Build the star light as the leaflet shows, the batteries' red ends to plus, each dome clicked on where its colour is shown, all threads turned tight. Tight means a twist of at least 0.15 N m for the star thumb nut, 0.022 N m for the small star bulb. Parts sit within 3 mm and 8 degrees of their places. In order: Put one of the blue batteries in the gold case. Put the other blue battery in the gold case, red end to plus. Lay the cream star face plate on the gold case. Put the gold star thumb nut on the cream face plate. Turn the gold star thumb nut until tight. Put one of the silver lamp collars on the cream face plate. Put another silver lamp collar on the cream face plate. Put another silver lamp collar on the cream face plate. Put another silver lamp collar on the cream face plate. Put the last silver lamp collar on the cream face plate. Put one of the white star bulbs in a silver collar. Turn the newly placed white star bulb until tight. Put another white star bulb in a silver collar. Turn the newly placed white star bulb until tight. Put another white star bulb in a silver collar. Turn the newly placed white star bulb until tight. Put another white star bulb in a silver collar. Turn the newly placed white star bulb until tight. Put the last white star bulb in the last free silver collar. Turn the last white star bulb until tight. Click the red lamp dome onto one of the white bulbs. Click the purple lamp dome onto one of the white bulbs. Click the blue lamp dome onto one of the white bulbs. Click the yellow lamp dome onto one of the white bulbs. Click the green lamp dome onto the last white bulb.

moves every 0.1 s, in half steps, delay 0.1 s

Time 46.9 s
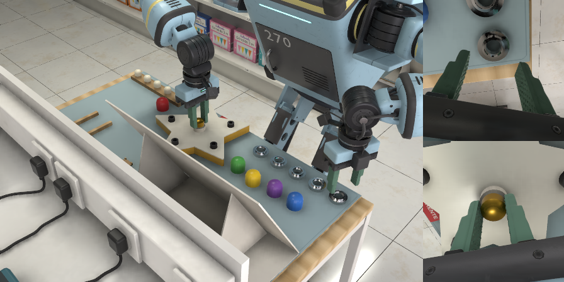C539 R484690506500600499417500444027e446604566 L570690445500600500593500538055e646624443

R498500500502620500500
R498500500502620500500
R498500500502620500500e511478495
R498500500502622500500
R498500500502620500500
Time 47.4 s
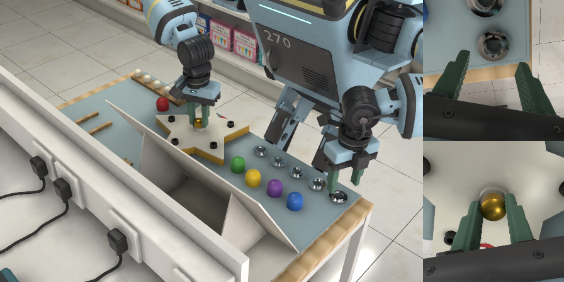C539 R484690506500600500413500550027e448600565 L570690445500600500593500538055e646624443

R498500500502620500500
R498500500502620500500e517470494
R498500500502620500500
R498500500502620500500
R498500500502610500500
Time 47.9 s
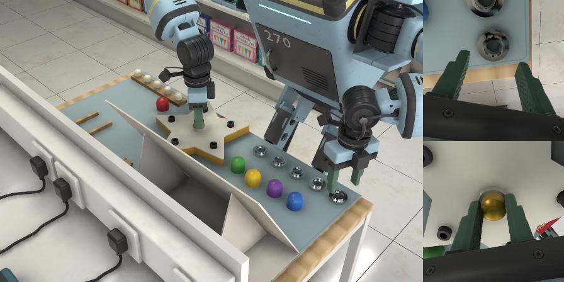C539 R484690506500600499507500600027e452593563 L570690445500600500593500538055e646624443

R498500500502570500500
R498500500502518500510
R498500500500456502507
R498500500500406502500
R500500502500384500500e481524508
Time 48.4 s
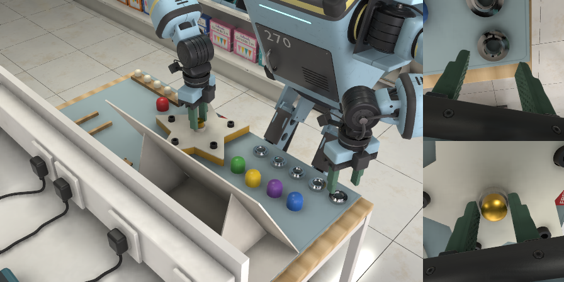C539 R484690506500600500535501594034e453593563 L570690445500600500593500538055e646624443

R500500500500380500500
R502500500498380500500
R500500500498380500500e487518507
R500500500498380500500
R500500500499380502500
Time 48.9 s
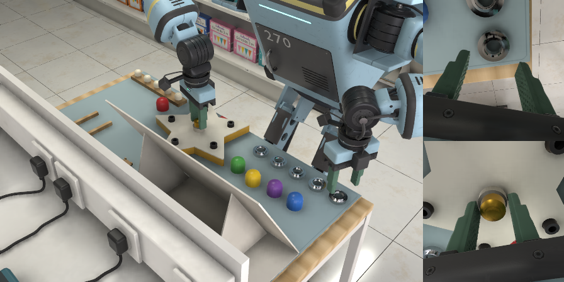C539 R484690506500600500432500573034e449598565 L570690445500600500593500538055e646624443

R500500500498382500500
R500500500498382500500e493514504
R500500500498380500500
R500500500499380502500
R500500500499382502500
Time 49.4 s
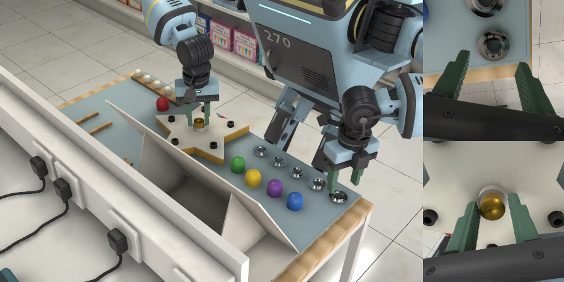C539 R484690506500600500404500471034e446604566 L570690445500600500593500538055e646624443

R500500500500380500500e496512501
R500500500500380500500
R500500500498382500500
R500500500498380500500e495514503
R500500500498380500500
